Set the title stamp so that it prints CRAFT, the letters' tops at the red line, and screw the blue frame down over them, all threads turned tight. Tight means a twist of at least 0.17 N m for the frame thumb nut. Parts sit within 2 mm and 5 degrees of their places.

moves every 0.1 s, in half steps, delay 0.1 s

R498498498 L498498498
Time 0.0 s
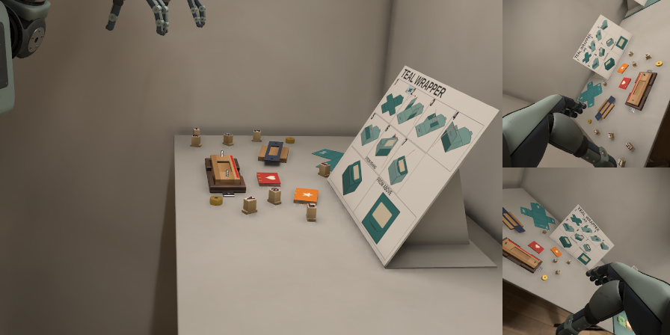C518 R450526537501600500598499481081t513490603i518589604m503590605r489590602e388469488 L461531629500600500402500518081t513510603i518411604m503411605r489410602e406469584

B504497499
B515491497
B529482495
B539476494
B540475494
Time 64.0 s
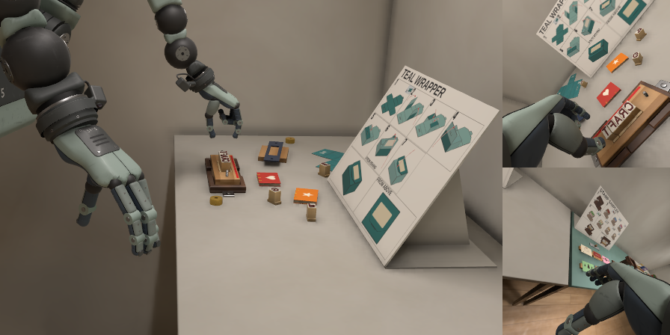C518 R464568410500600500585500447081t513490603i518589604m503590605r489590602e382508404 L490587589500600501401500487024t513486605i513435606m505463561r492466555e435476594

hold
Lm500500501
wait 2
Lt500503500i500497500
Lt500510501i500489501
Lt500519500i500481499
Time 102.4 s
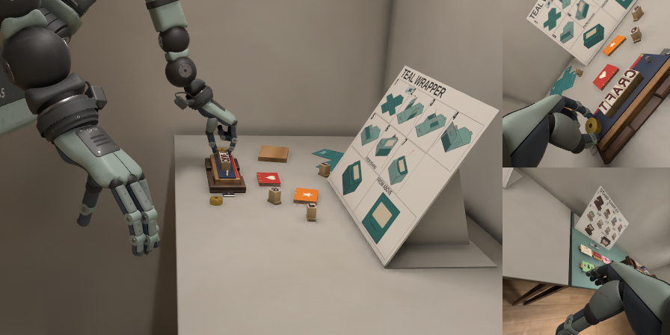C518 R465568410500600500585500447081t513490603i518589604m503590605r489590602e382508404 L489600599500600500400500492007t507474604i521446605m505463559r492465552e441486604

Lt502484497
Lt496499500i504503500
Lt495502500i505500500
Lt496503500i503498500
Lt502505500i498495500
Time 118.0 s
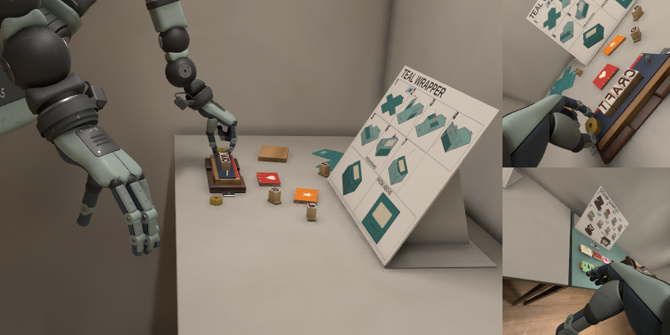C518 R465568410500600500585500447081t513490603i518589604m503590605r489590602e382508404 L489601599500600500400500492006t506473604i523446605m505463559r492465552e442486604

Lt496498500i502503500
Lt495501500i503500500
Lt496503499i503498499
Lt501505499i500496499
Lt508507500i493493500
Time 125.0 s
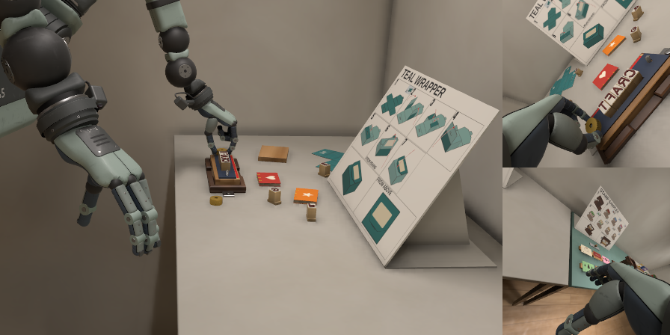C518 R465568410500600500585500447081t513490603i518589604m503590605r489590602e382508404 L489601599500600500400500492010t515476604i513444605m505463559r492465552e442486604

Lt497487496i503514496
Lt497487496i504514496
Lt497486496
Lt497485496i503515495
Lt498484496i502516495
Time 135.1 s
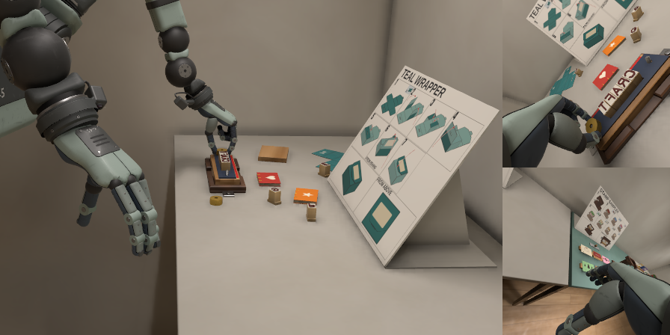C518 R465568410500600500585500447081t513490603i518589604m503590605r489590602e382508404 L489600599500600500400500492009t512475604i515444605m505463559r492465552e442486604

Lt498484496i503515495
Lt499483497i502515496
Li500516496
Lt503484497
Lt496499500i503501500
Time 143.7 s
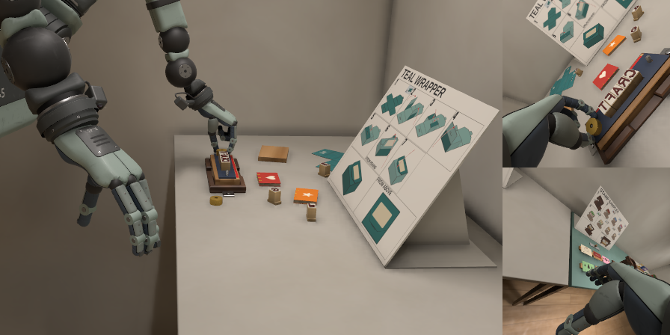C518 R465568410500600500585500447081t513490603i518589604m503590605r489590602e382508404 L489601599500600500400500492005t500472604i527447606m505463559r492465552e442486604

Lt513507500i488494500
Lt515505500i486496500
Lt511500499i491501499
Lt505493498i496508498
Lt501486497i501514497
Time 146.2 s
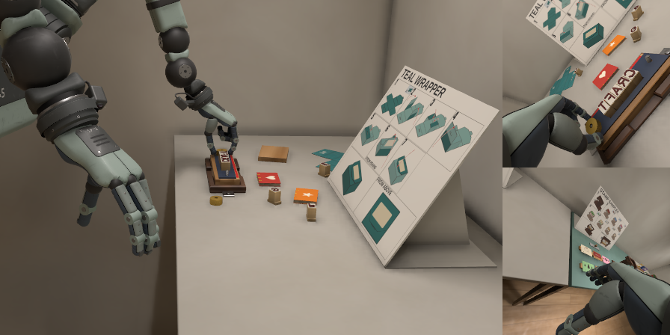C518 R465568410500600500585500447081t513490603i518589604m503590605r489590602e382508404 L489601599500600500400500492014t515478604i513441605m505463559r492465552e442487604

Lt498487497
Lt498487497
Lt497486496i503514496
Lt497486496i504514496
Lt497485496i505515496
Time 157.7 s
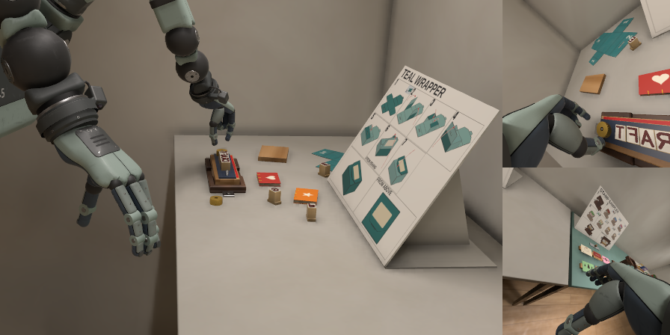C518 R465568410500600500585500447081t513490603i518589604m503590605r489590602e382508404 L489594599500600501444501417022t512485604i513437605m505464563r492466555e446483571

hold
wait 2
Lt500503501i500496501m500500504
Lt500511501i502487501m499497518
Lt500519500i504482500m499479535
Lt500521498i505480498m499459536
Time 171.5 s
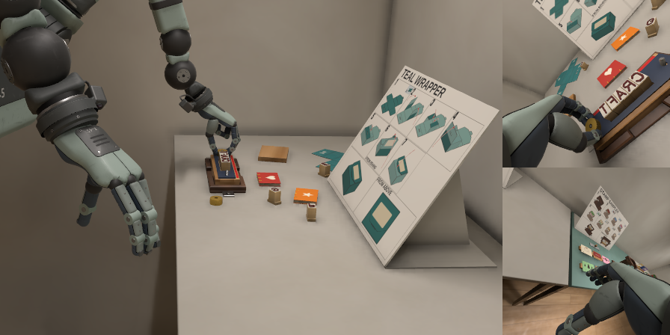C518 R465568410500600500585500447081t513490603i518589604m503590605r489590602e382508404 L489601599500600500402500480016t515474604i520446605m505446605r492465547e445486596

L498500502500536498500t497475490m500513495
L498500502500536498500
L498500502500536500500
L498500502500536500500
L498500502500532500500t495475489
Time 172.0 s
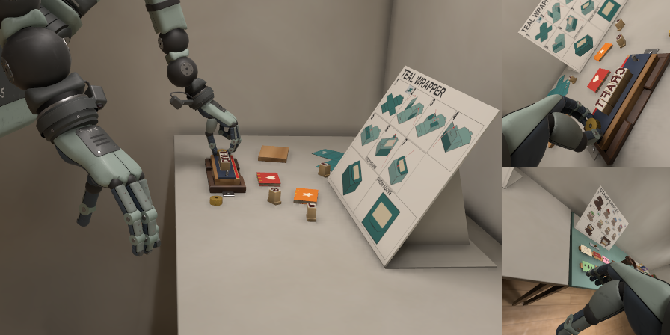C518 R465568410500600500585500447081t513490603i518589604m503590605r489590602e382508404 L489601599500600500401500512015t516474604i519445605m505447605r491464547e441488607

L498500502500520500500
hold
hold
Lt496481493i499510497m500509496
Lt498493498i500504499m500503499
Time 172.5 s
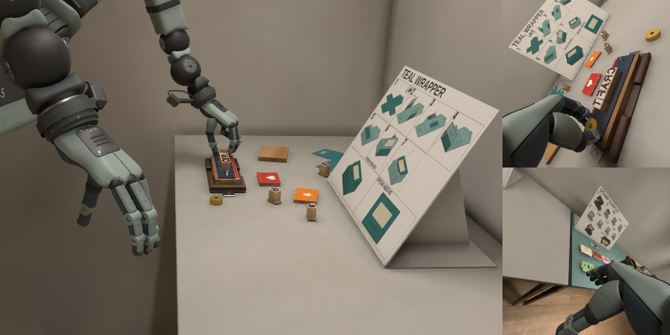C518 R465568410500600500585500447081t513490603i518589604m503590605r489590602e382508404 L489601599500600500404500527016t516474604i519445605m505446605r491464547e441489610

Lt500501500i500499500m500499500
hold
Lt499501500i500499500
Lm500499500
Lt499503500i500497500m500497500
Lt498508500i500493500m500493500r500501502
Lt497509500i500491500m501492500r501502505
Lt497507500i500491500m501493500r501502506
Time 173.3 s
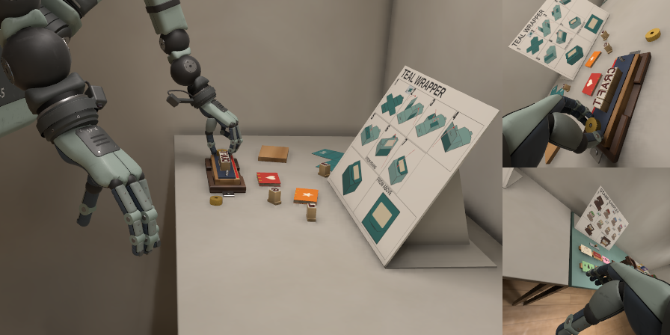C518 R465568410500600500585500447081t513490603i518589604m503590605r489590602e382508404 L489601599500600500404500527025t516479604i519441605m504442605r491464547e441489610

Lt498502500i500493500m501497500
L498498500i500499500m500501500r500500504
L498494500500496500500t499499500i500503500
L498494500500472500500i500505500
L498496498500448500500
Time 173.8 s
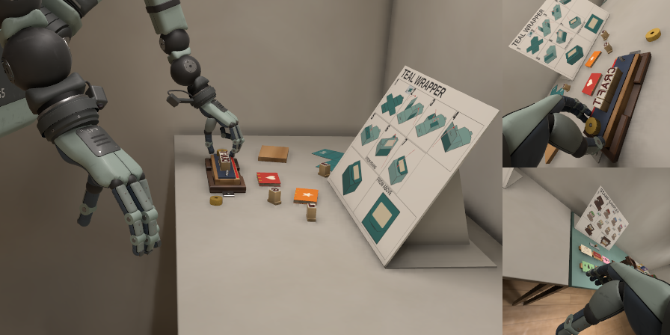C518 R465568410500600500585500447081t513490603i518589604m503590605r489590602e382508404 L489601599500600500403500526036t513484604i519434605m505437605r492466555e440489610

L498498496500434500500
L498498498502432500500
L500498498502430500500
L500498500500430500500
L498500500500430500500
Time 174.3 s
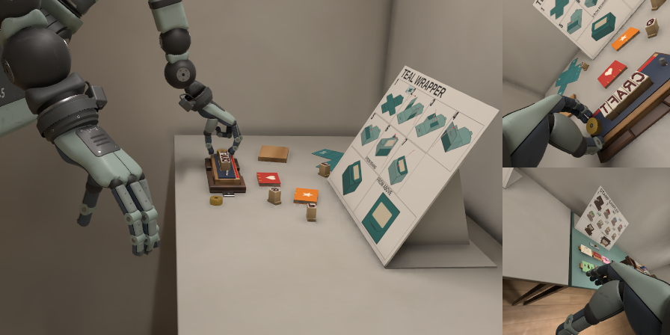C518 R465568410500600500585500447081t513490603i518589604m503590605r489590602e382508404 L489600599500600500404500472034t513484604i519437605m505438605r492466555e446485591

L498500500500430500500
L500500500500428500500
L502502502500434500500
L500504502500458500500
hold
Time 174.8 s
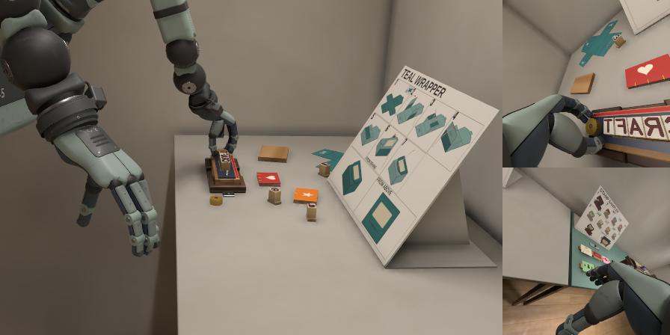C518 R465568410500600500585500447081t513490603i518589604m503590605r489590602e382508404 L489601598500600500438500422034t513484604i519437605m505438605r492466555e451488570

L498500502500496500500
L498500502
hold
Lt500499500
Li500501500m500501500
Lt500496500i500504500m500504500
Lm500504500
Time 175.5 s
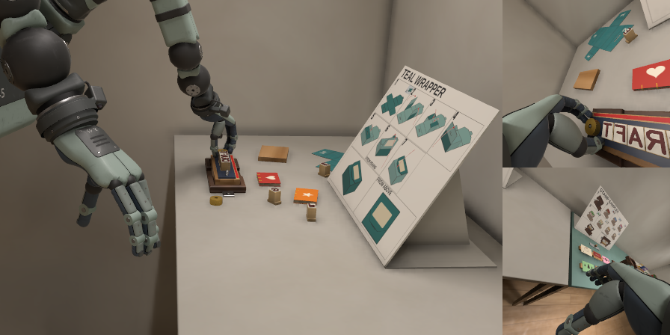C518 R465568410500600500585500447081t513490603i518589604m503590605r489590602e382508404 L489601598499600500444500417033t512484604i519438605m505438605r492466555e451489569

Lt500495500i500499500m500504500
L498500500t500496500m500505500
Lt500496500
Lt500496500m500505500
Lt500496500m500499500
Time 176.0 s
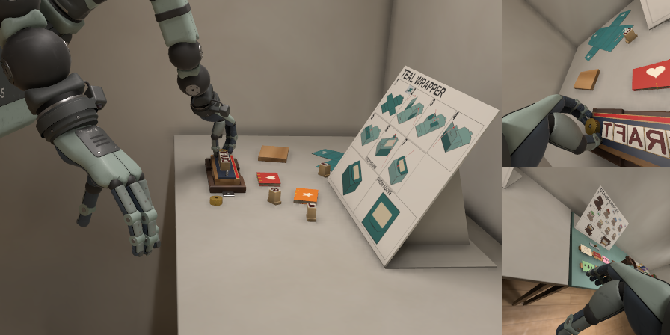C518 R465568410500600500585500447081t513490603i518589604m503590605r489590602e382508404 L489601598500600500444500417025t512478604i519437605m505444605r492466555e451489569

Lt500496500
Lt500497499i500501500m500503499
Lt501487496i500507499m500510497r500500498
Lm500509497
Lt500497499i500501500m500502499r500500499
Lt500502501i500495501m500498501r500500501
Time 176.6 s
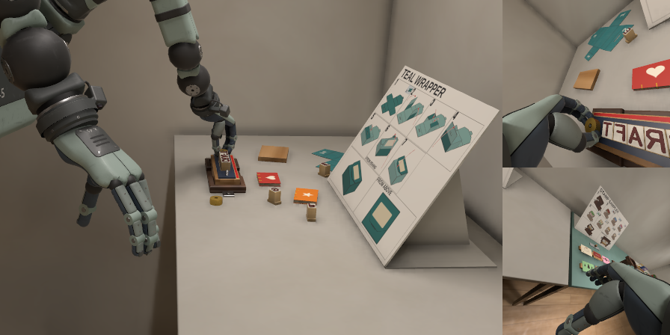C518 R465568410500600500585500447081t513490603i518589604m503590605r489590602e382508404 L489601598500600500444500417018t513474604i520442604m505444605r492466554e451489569

Li500494501m500497501
Lt500502500i500495500m500497500
Lt500502500i500497500m500497500
Lt500504500i500496500m500495500
Lt500505500i500498500
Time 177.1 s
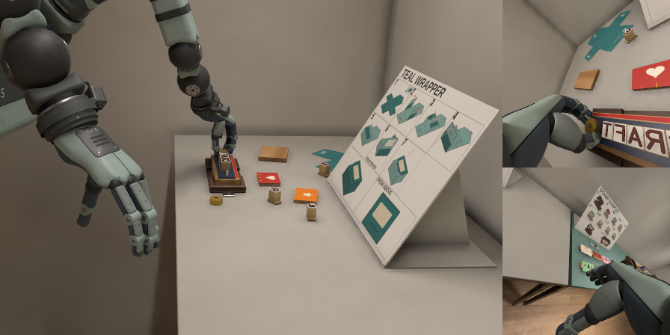C518 R465568410500600500585500447081t513490603i518589604m503590605r489590602e382508404 L489601598500600500444500417026t512477604i520435605m505441605r492466555e451489569

Lt500505500m500498500
Lt500504500i500501500
Lt500503500i500502500
Li500503500
Li500503500
Li500503500
Lt501500501
hold
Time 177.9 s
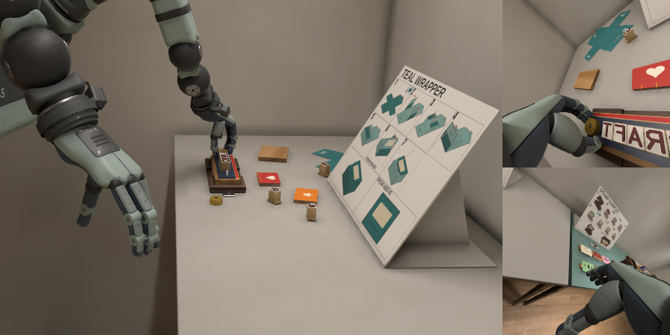C518 R465568410500600500585500447081t513490603i518589604m503590605r489590602e382508404 L489601598500600500444500417032t512482605i520438605m505438606r492466555e451489569

Lt501499501
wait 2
L500500500500500498500t500496499i500501500m500503499r500500501
L502500500t500493499i500505500m500506500
Lt500493499
Li500505500m500505500
Lt500499500i500505500m500500499
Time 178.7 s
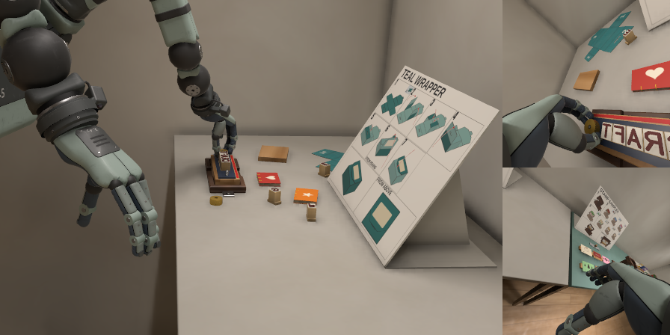C518 R465568410500600500585500447081t513490603i518589604m503590605r489590602e382508404 L490601598500600500444500417022t513476605i520442605m505442606r492466556e451489569

Lt500501500i500505500
Lt500495499i500502500m500504499
Lt501485495i499506498m500509498r500500498
Lt502483495
Lt502482494i499508497m500509497r500500497
L498500502500502500500t502482493m499510496
L498500502500514500500r500500498
L496498502500526500500t502482494r500500498
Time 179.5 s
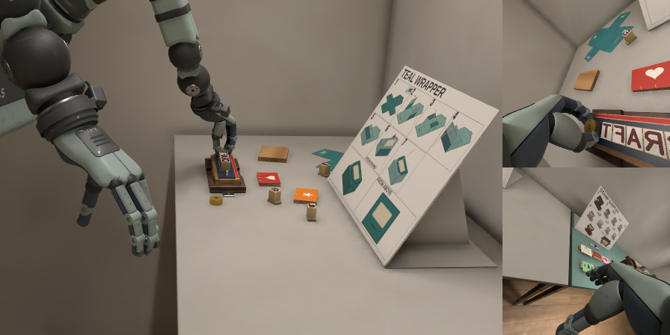C518 R465568410500600500585500447081t513490603i518589604m503590605r489590602e382508404 L490601598500600500444500417017t512474604i520446605m505443605r492466553e451489569

L496498502500534500500r500500498
L496498502500534500500
L496498502500534500500t500483494r500500498
L498500502498534500500
L498500504498536500500
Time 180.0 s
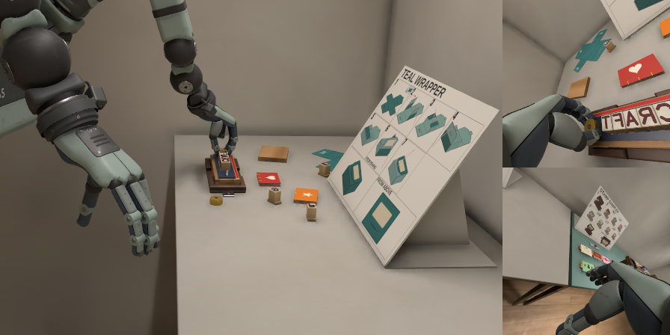C518 R465568410500600500585500447081t513490603i518589604m503590605r489590602e382508404 L489601598500600501423500436016t515473604i520446605m504444605r492466550e450487574

L496498502500536498500t497483493i499508497m501510496r500499498
L496498502500534498500t496480492i498510497m501511496
L498500502500534500500t496478490i498511496m501512495
L498498502500536500500t496477490i498512496r500499499
L498498502500536500500t495477490m500512495
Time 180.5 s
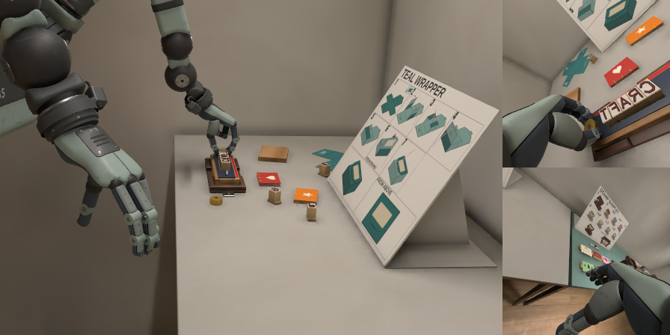C518 R465568410500600500585500447081t513490603i518589604m503590605r489590602e382508404 L489601598500600500407500462014t517472604i519446605m505445605r492465548e448486586

L496500502498536500500
L496498502498534500500
L496498502500526500500t493477490
L498498502500518500500
L498498502500514500500
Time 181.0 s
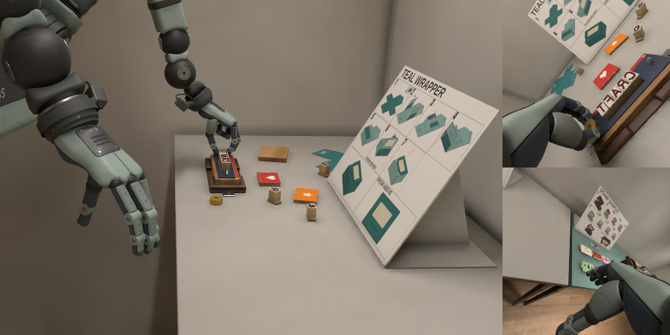C518 R465568410500600500585500447081t513490603i518589604m503590605r489590602e382508404 L489601599500600500401500490014t518472604i519446605m505445605r492464547e444486599

L498498502500514500500t491478490i499512496
L498498502500512500500
L498498502500512500500
L498498502500512500500t490478490
L498498502500514500500
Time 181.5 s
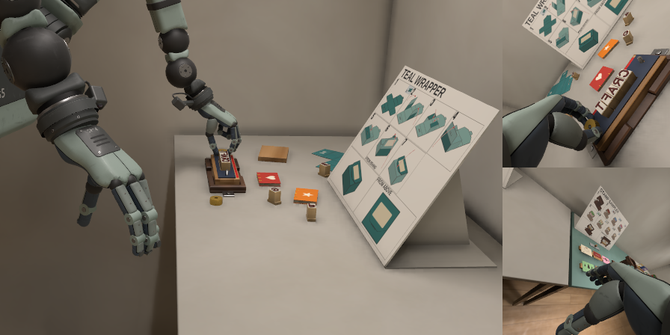C518 R465568410500600500585500447081t513490603i518589604m503590605r489590602e382508404 L489601599500600500400500501014t518472604i519446605m505445605r492464547e443487603

L498498502500514500500t489478489
L498500502500498500500
Lt488478489i499511496
hold
hold
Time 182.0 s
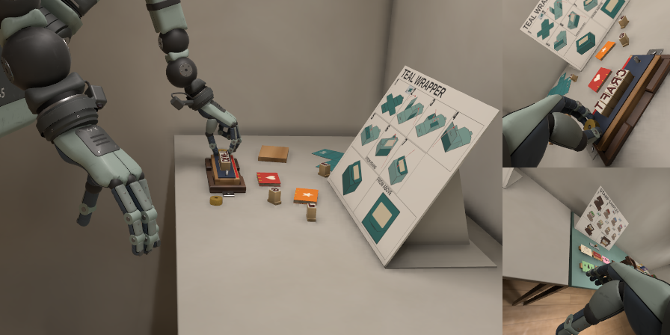C518 R465568410500600500585500447081t513490603i518589604m503590605r489590602e382508404 L489601599500600500400500504014t517472604i520446605m505445605r492464547e443487604

hold
L498498502500502500500t495481492i499509497m500511495
Lt495492497i500504499m500505498
Lt500501500i499500500m501500500
Li500499500m500499500
Lt499501500m500499500
Li500499500m500499500
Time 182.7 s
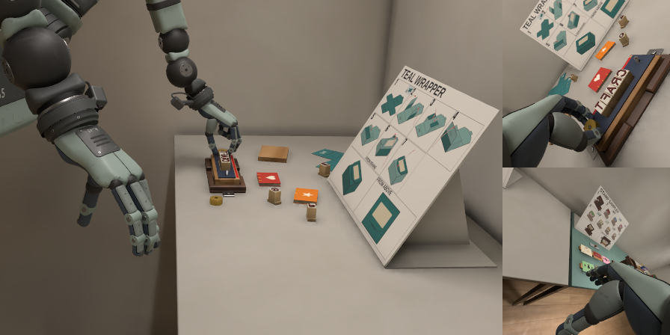C518 R465568410500600500585500447081t513490603i518589604m503590605r489590602e382508404 L489601599500600500400500504017t518474604i520445605m505444605r492464547e442487604

Lt498502500i500498500m500498500
Lt497508500i500493500m500493500r500501502
Lt496512500i500492500m500492500r500501504
Lt496509500m501495500r500501504
Lt497504500i500498500r500501505
Lr500501504
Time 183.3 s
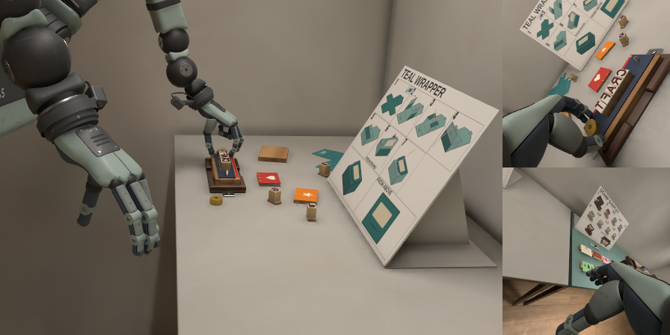C518 R465568410500600500585500447081t513490603i518589604m503590605r489590602e382508404 L489601599500600500400500504035t514484604i520437605m505436605r492465550e442487604

Lr500501504
Lr500500502
hold
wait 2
L498492500
L498484500
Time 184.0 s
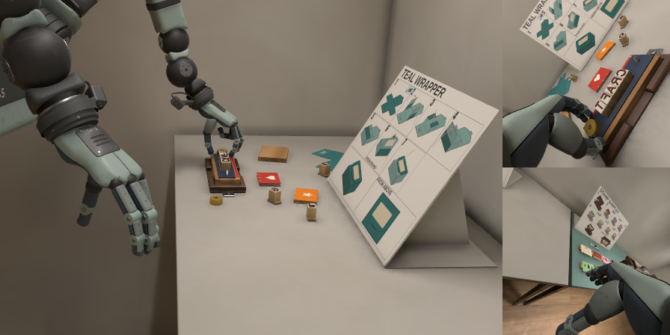C518 R465568410500600500585500447081t513490603i518589604m503590605r489590602e382508404 L489601599500600500400500505036t513485604i520437605m506436605r492466555e442487604

L498470502
L496456502
L498446500
L498446500
L498458500
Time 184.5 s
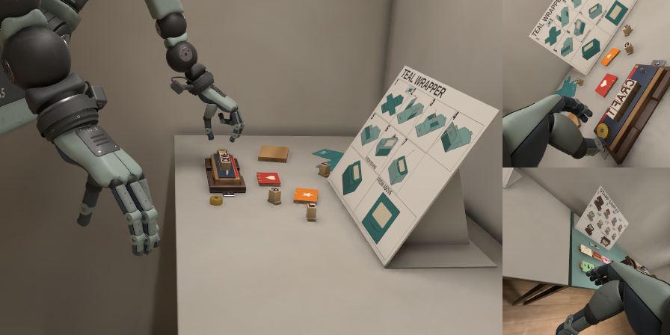C518 R465568410500600500585500447081t513490603i518589604m503590605r489590602e382508404 L489591599500600500400500504036t513485604i520437605m506436605r492466555e436480601

L498472500
L498486502
hold
hold
hold
Lt500500501i500499501
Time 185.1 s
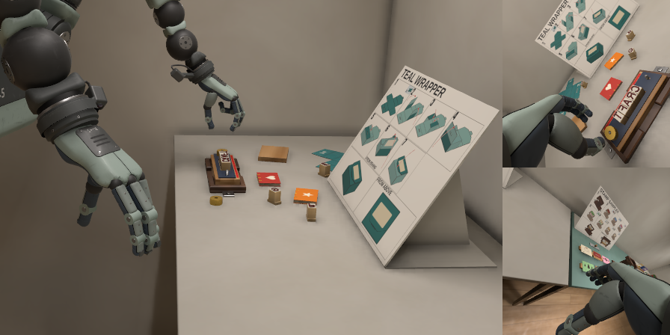C518 R465568410500600500585500447081t513490603i518589604m503590605r489590602e382508404 L489586599500600500400500504036t513485604i520437605m506436605r492466555e432476599

Lt500505502i499494502m499507497
Lt500513501i497485501m499517487
Lt500520499i494479499m499525471
Lt500520498i495481498m500520466
Lt500514498i495489497m501510472
Lm501501487
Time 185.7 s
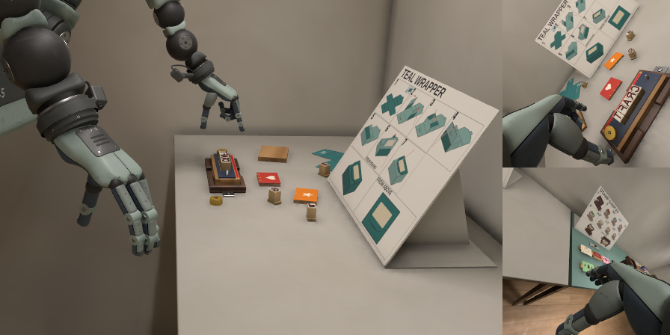C518 R465568410500600500585500447081t513490603i518589604m503590605r489590602e382508404 L489586599500600500400500504056t513506604i515413605m504462573r492466555e432476599

Lm500500494
hold
L500498496t500498501i500503501m500501498
L498500484500502500500t500495501i500507500
L496500464500506500500t500491501i500509500
L498498438500508500500t500489501i500510500
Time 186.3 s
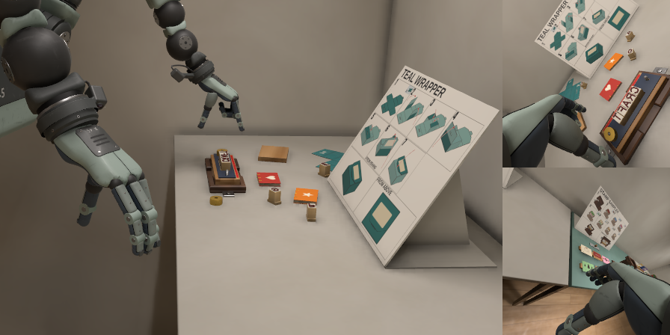C518 R465568410500600500585500447081t513490603i518589604m503590605r489590602e382508404 L489586597500600500400500505056t513509604i513418606m505463563r492466555e432476598

L500496418500510500500i500509500
L498498400500512500500t500494499i500505500
L497498392500514498500t500495499i500504500
L497498390500514498500t500493499i500503500
L497498392498514500500t500499500i500503500
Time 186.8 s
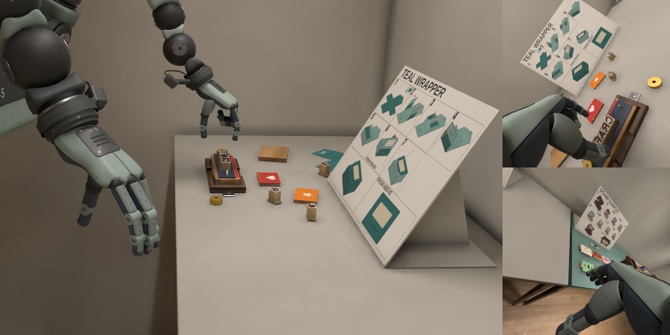C518 R465568410500600500585500447081t513490603i518589604m503590605r489590602e382508404 L489586575500600500401500515037t513496605i513429605m505464562r492466555e435474583

L497498392498514500500t501492500i501512499m500500498r500500499
L498500398500514500500t500500499i500501500m500499500r500500501
L497510412500512500500t500497500m500500501r500500501
L499522434498510500500m500500501r500500501
L500536462
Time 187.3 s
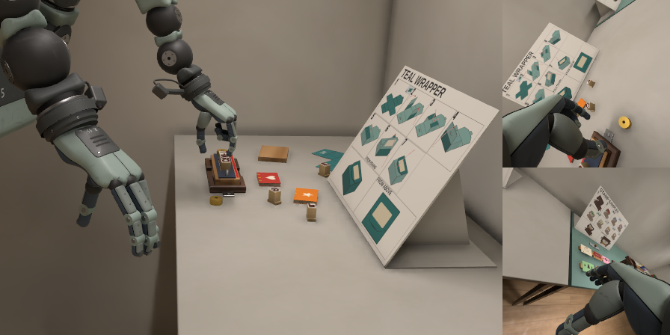C518 R465569410500600500585500447081t513490603i518589604m503590605r489590602e382508404 L488587547500600500404500527029t513490604i513435605m505463562r492466556e435475563

L500544484
L498548496
L498542502
L498528502
L498516502
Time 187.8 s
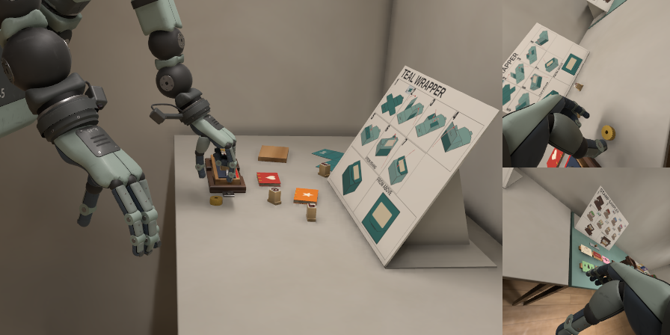C518 R465568410500600500585500447081t513490603i518589604m503590605r489590602e382508404 L488598542499600499404500529029t513489605i513433606m505463562r492466556e443483557

hold
L498502504
hold
hold
hold
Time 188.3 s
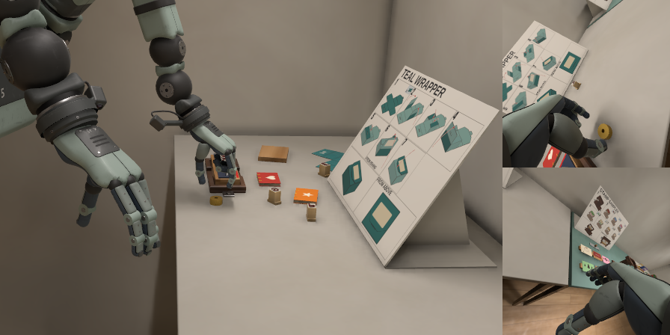C518 R465568410500600500585500447081t513490603i518589604m503590605r489590602e382508404 L488600542500600499404500529029t513489605i513433606m505463562r492466556e444485557

L498500502t500497500i500503500
L498504500t500494499i500505499r500500499
L498506500t500499500i500501500
L498508498t500499500i500501500
L498510500t500490499i501510499m500500499r500500499
L498510500502500498500t499500500i500501500m500501500r500500501
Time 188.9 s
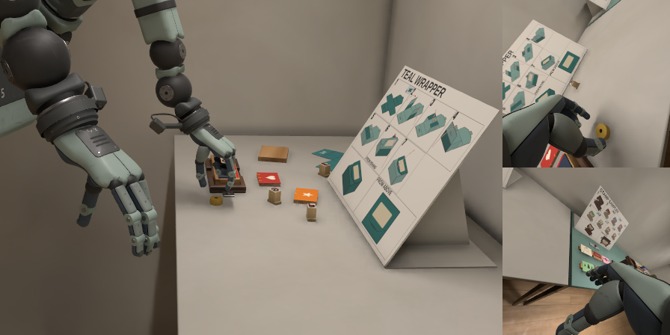C518 R465568410500600500585500447081t513490603i518589604m503590605r489590602e382508404 L488602541499600499404500529024t513486605i513436605m505463562r492466555e445486556

L498510502t500501500m500500501r500500501
L498510500t500504500m500500501
L498510502
L498510502
L498510502
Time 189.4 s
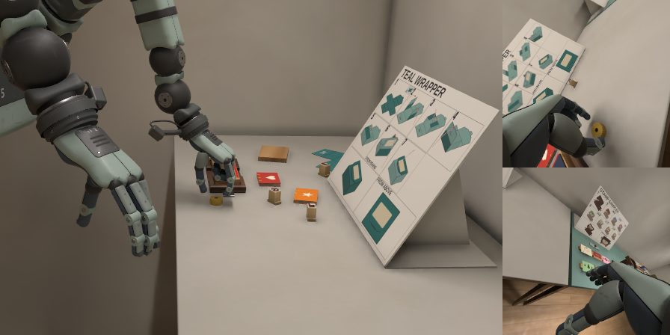C518 R465568410500600500585500447081t513490603i518589604m503590605r489590602e382508404 L488605541500600500404500529022t513485604i513436605m505464563r492466556e447489554

L498510502
L498510502
L500510504
L500508504
L498506504
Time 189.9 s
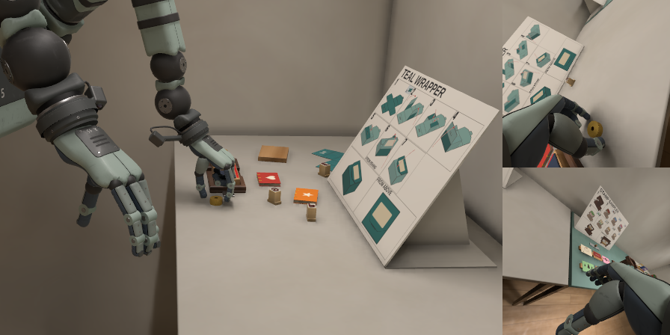C518 R465568410500600500585500447081t513490603i518589604m503590605r489590602e382508404 L488608541500600500404500529023t513485604i513436605m505464563r492466556e449491554

L498504504
L498504504
L500506504
L501506506
L499506506
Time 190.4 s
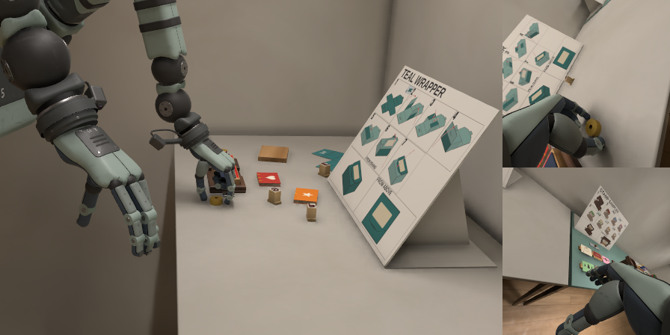C518 R465568410500600500585500447081t513490603i518589604m503590605r489590602e382508404 L488609542500600500404500529023t513485604i513437605m505464563r492466556e450492554

L498500502
hold
hold
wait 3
L498498502
hold
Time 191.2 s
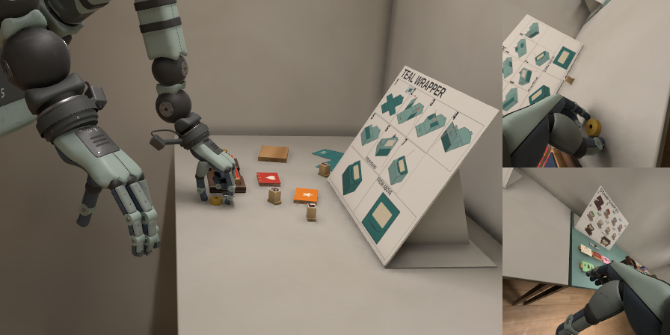C518 R465568410500600500585500447081t513490603i518589604m503590605r489590602e382508404 L488609542500600500404500529023t513485604i513436605m505464563r492466556e450493554

L498498502
hold
hold
L498498502
hold
L498496502
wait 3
Lt500497500i500503500
Lt500495500i500505500
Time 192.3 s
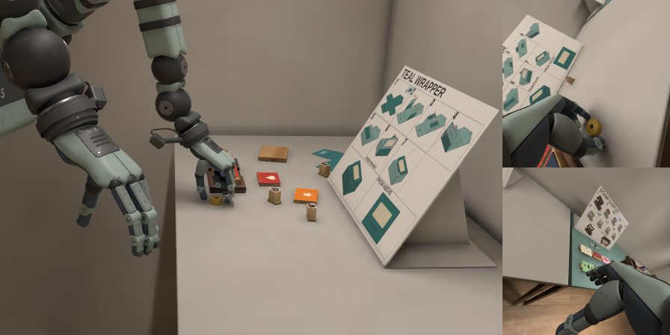C518 R465568410500600500585500447081t513490603i518589604m503590605r489590602e382508404 L488609542500600500404500529022t513485604i513436605m505464563r492466556e450492554

Li500505500
Lt500496500i500505500
Lt500497500i500505500
Lt500497500i500505500
Lt500497500i500505500
